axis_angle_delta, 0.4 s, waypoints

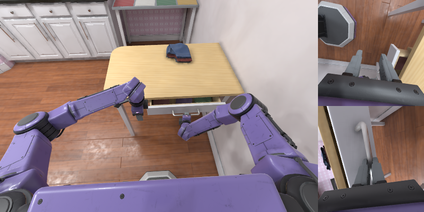R 535 -219 722, 80 -25 -55, -57 -1 -82, 12. L 449 77 919, 1 1 -100, 100 -1 1, 43. Base. Head -3 58. Camera 116 -3 1523, 53 -3 -85, -5 -100 0

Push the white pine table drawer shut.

right position: 6.0 -0.2 0.2; rotation: -0.01 -0.94 -0.34 0.9; gripper: 0.0
left position: 0.2 -0.1 -0.1; rotation: -0.56 0.81 0.16 0.1
base: -0.1 0.0 0.0
head: 0.3 -0.4
